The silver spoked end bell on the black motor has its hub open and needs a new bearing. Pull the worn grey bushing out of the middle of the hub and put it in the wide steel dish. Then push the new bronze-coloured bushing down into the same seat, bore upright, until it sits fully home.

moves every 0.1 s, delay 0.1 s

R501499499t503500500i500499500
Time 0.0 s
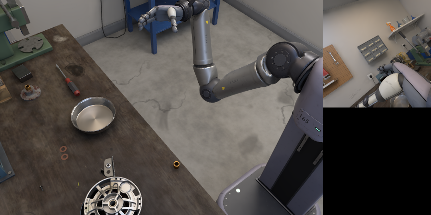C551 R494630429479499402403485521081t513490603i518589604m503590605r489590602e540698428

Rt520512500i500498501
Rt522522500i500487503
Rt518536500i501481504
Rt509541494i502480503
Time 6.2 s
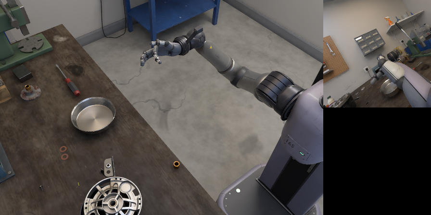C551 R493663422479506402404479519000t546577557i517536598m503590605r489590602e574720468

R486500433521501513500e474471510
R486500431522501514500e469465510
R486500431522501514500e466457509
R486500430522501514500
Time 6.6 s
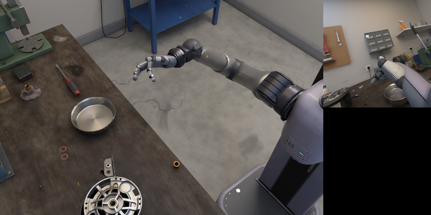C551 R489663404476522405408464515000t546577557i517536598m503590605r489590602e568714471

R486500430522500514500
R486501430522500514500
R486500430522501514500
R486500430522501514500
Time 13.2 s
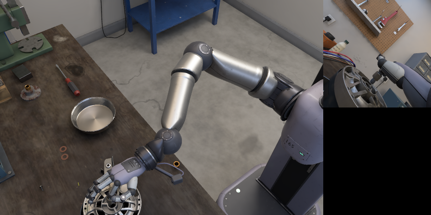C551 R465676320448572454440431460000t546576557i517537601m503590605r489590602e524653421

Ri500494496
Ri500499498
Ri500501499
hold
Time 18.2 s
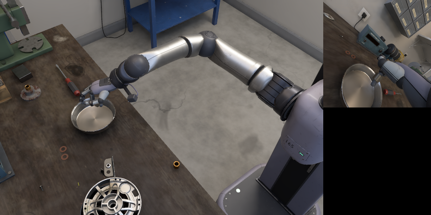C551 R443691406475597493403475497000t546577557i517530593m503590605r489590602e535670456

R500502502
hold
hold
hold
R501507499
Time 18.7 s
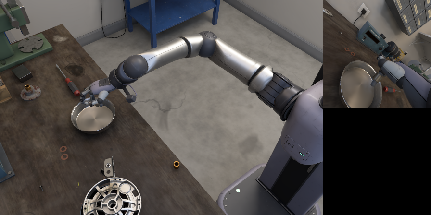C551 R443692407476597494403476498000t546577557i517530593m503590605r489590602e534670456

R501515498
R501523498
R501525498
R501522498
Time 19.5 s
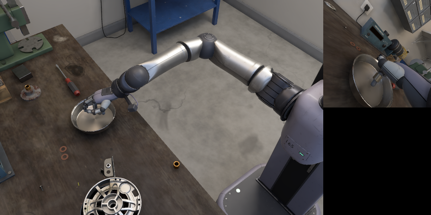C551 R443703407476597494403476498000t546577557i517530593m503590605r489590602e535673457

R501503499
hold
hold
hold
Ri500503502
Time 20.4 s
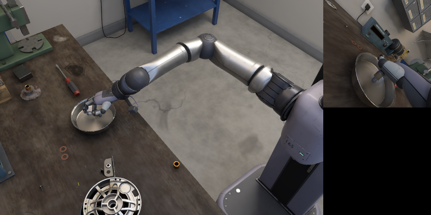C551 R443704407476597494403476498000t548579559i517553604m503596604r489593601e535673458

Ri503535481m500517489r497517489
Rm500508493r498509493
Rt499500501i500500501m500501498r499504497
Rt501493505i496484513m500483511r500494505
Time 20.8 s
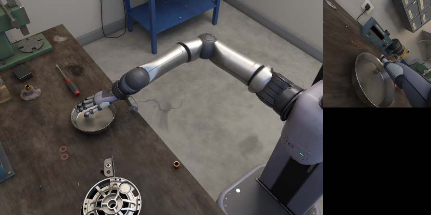C551 R443704407476597494403476498021t547587563i521616586m503625589r486617587e535673458

Rt498482510i493456522m500442514r502461515
Rt490470510i493433517m501417487r505426499
Rt479463503i496444508m502430464r505426468
R501500499t476466498i500461499m502465461r504453458
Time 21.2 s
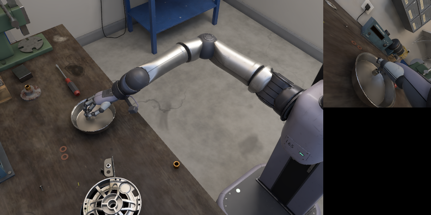C551 R443704407476597494403476498000t540567573i513568608m504555595r489563599e535673458

Rt482478496
Rt490489497i501493498m500499493
Rt496496498i500496499m500499497r500499494
Rt498498498i500496499r500500495
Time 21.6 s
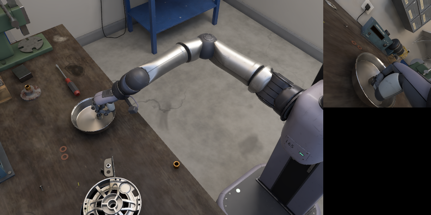C551 R443704407476597494403476498000t520540570i514542605m505537564r492533560e535673457

Rt498498498i500498500m500500499
R501497500t499499499
R501491500t499499499
R501482499499500500500
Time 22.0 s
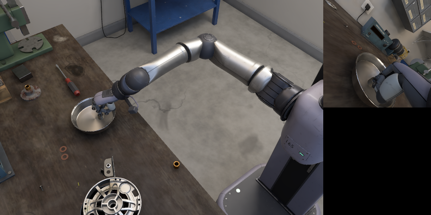C551 R443704407476597494403476498000t518537568i514540604m505537562r492533556e535673457

R502473499497498499500
R507466496494496497500
R518461491489494495500
R531462485485492493500
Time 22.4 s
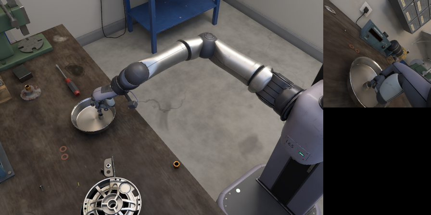C551 R444696406478597490403478497000t518537568i515539604m505537562r492533555e535672458

R545469478482490491500
R553479474480489490500
R558489471480488490500
R560497470479488489500
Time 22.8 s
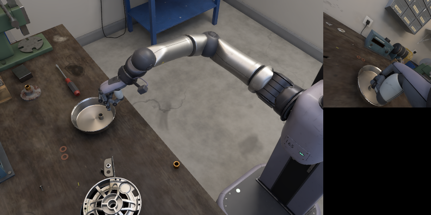C551 R457687399489595470402485490000t518537568i515539604m505537562r492533555e539676462

R561501469479488489500
R561503468479488489500
R560505467479488489500
R559507466479488490500
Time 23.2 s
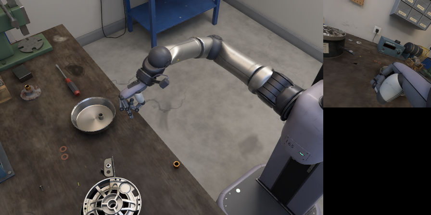C551 R474687391502588452402492482000t518537568i515539604m505537562r492533555e543682466

R558510465479488490500
R555515465480488490500
R547520465481489490500
R537524468484491491500
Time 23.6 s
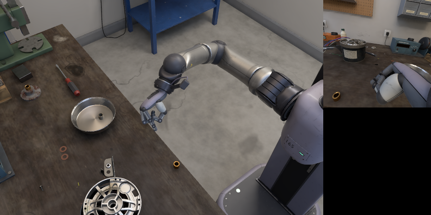C551 R492689380518574435405497470000t518537568i515539604m505537562r492533555e548691469

R524523473489494494500
R515519480493496496500
hold
R503506494
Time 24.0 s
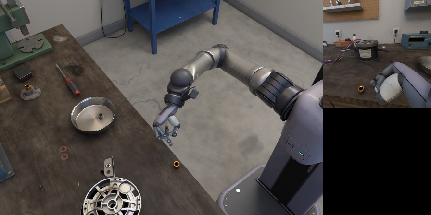C551 R502696371529563428407500463000t518537568i515539604m505537562r492533555e551696470

hold
hold
hold
hold
hold
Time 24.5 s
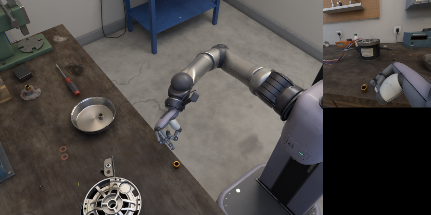C551 R503698370530561427407500462000t518537568i515539604m505537562r492533555e551696470

hold
R500500499
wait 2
Rt500500501i500503501
Rt499501509i498513503
Rt498489529i498530504
Rt496466536i498542501
Rt496457527i499540497
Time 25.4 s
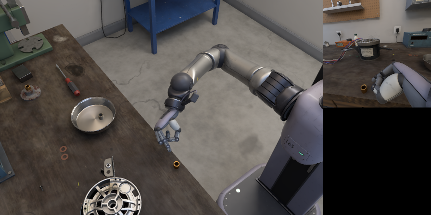C551 R503698370530561427407500462009t516529593i513564608m505537562r492533555e551696470

Rt497462510
Rt498478500
Rt499490498
hold
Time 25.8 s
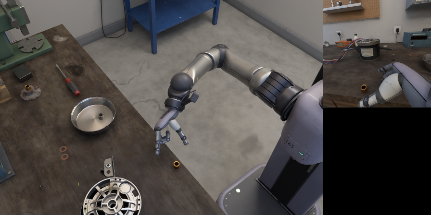C551 R503698370530562427407500462058t513493604i512588604m505537562r492533555e551696470

Rt500498500
hold
Rt500505501i500498501
R502504494t500512501i500489501
R504510489t500513501i500489501e499491502
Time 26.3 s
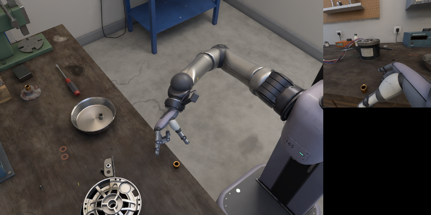C551 R503698370530561427407500462060t512490603i512589604m505537562r492533555e551696470

R506517484i500488501e497487501
R507521481i500488500e495485500
R507519482t500504498i500488500
R506516485t500509500i500489500
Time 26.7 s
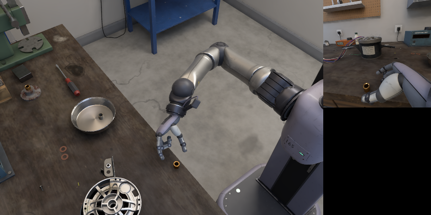C551 R504702366530562427407500462040t512503605i512574606m505537562r492533555e550693470

R505512489t500511500i500495500
R504509491t500502500
R503506494t501505500i501493499m500500498r500501499
Rt500503500i500499500m500499500r500501500
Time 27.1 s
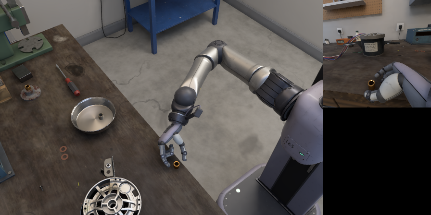C551 R506707362530562427407500462027t512511605i512564605m505537562r492533555e548690469

Rm500500501
Rm500500501r500500501
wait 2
Rt500505500i500494500
hold
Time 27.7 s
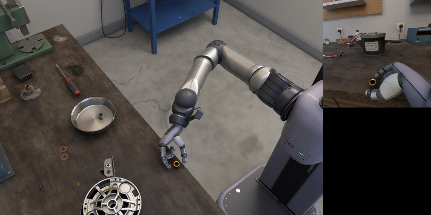C551 R506707361530561427407500462023t513515605i513563606m505537562r492534556e548690469

Rt500505500
Rt500505500i500494500
Rt500505500i500494500
Rt500505500i500494500
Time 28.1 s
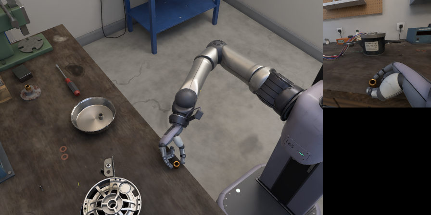C551 R506707361530561427407500462015t513520605i513557606m505537562r492534556e548690469

Rt500505500i501494500
Rt500505500i501494500
Rt500504499i500495499
Rt501508497i501491496m500500498r500500498
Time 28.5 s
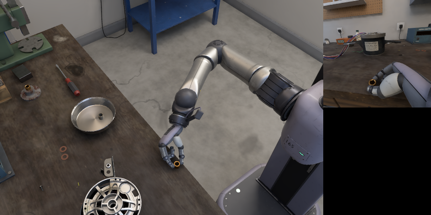C551 R506707361530561427407500462008t513524605i513552606m505537562r492534556e548690469

Rt501513495i502487494m500500497
Rt501514496r500500497
Rt501514496i502488496m500500497
Rm500500497r500500498
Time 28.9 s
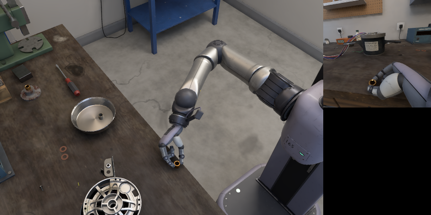C551 R506707361530561427407500462007t513524604i513550605m505537560r492534553e548690469

Rr500500498
Rm500500497r500500498
hold
Rm500500498r500500498
Rm500500498r500500498
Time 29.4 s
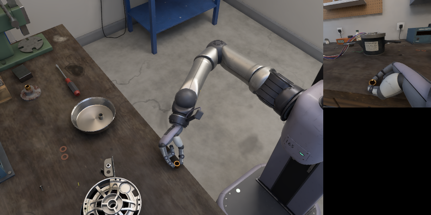C551 R506707361530561427407500462007t512525604i513551605m505537556r492534550e548690469

hold
Rm500500498r500501498
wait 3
R499491498t502513496m500501499r500501499
R497482496
R494466493500501500500
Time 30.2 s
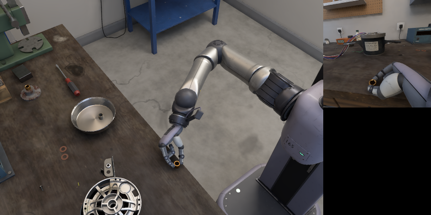C551 R506707361530561427407500462007t512525604i513551605m505537553r492535548e548690469

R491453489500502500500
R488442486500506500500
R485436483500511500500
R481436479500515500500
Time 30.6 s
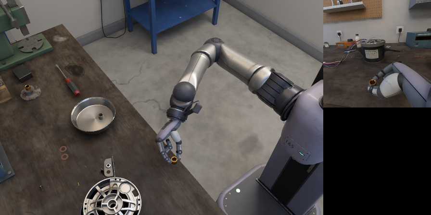C551 R503695359528562426407500464007t513525604i513551605m505538552r492536547e544684466

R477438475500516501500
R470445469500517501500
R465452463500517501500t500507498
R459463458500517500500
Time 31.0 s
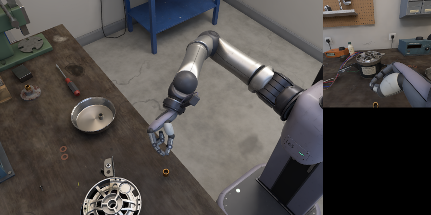C551 R494674351515562423402500481000t514533602i514542603m505538552r492536547e535666455

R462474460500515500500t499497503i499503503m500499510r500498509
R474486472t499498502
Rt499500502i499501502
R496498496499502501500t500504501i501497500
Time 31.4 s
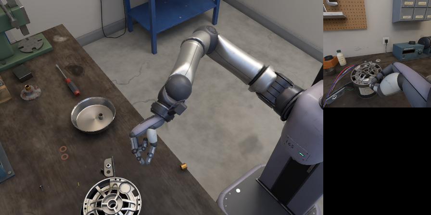C551 R483666339504562422400501496000t513531604i514545606m505536561r492534554e531655444

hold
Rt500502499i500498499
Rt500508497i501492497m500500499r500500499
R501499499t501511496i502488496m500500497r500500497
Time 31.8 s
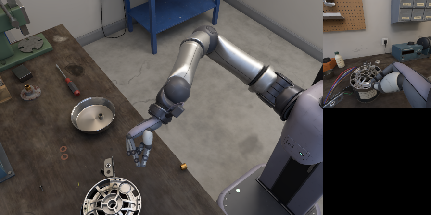C551 R483666339503561421400500497000t513534605i514544606m505537562r492534556e531655444

R501495499t501507498i501493498m500500498r500500498
R501489499t500493500i499507501m500499500r500500499
R501488499t500481500i498520500m500500502r500500502
Rt500479500i498524500m500500502
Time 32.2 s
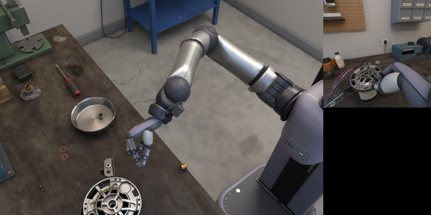C551 R483665339503561421400500497000t512534605i514543605m505537560r492534554e531655443

Rt500484500i499518499
hold
hold
hold
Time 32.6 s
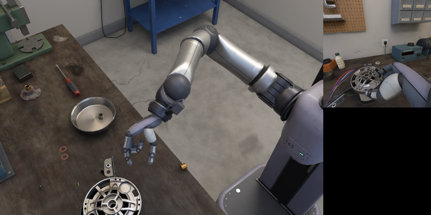C551 R483663339502561421400500497025t512514605i513565606m505537562r492534556e531654443

hold
R501499500
R500497500499500502500
R499494499498499505500
R497491499497499509500
R496487498496498513500
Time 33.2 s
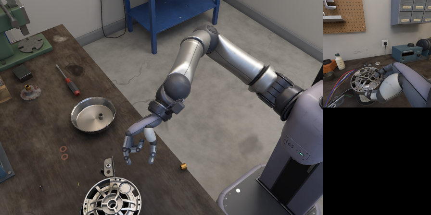C551 R482662339502561421400498497025t512513605i513565606m505537562r492534556e531654443

R496483498495497518500
R498479497494496522500
R501476497493494525500
R506474496493491528500
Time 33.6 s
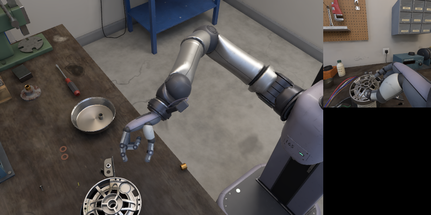C551 R481657338493556417403478494025t512513605i513565606m505537562r492534556e531656445

R513473495493488532500e503508510
R521474494494485534500e504509512
R530476493496483536500e504509512
R538481493498480537500e504511512
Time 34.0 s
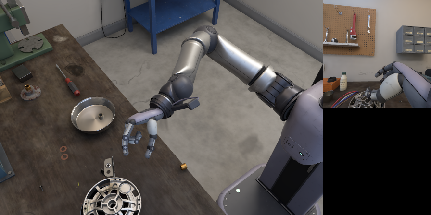C551 R483649337487547413414451487025t512513605i513565606m505537562r492534556e532658448

R546489494501477539500e504513512
R552499495504475539500e504515513
R557511497509474539500
R558523499513474539500
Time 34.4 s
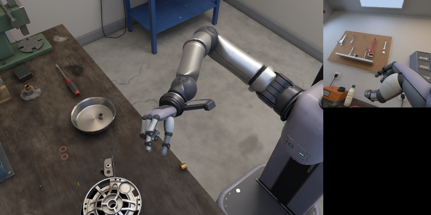C551 R496644335489540409445421472025t512513605i513565606m505537562r492534556e533661451

R556534502517474538500e505514512
R552544506521476537500e505516512
R545553510525478536500e505515511
R536560514528482534500e506513511
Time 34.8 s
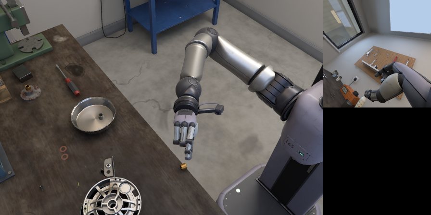C551 R513653336495550414491414450025t512513605i513565606m505537562r492534556e535666455

R525562518529486533500e506513510
R515561522530489531500e506513510
R506559524530493530500e505514509
R498554526529496528500
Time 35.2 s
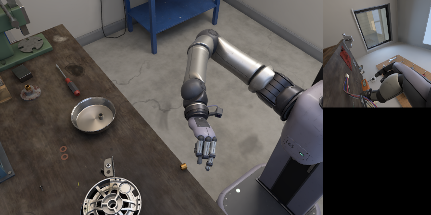C551 R523672342487570430530436430025t512513605i513565606m505537562r492534556e536670459

R492548526527500526500
R487540526524502523500
R485533524521504521500
R484526522519504518500
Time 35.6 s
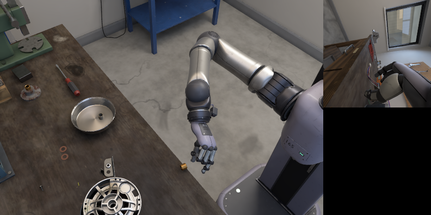C551 R521689351466581452546469417025t512513605i513565606m505537562r492534556e538674461

R486520519516505515500
R488515516512505512500
R491510512509504509500
R494506508506502506500
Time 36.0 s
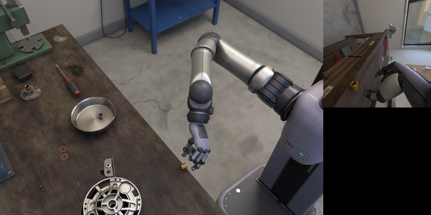C551 R515696358450580468545493411025t512513605i513565606m505537562r492534556e539676462

hold
hold
hold
R500499499
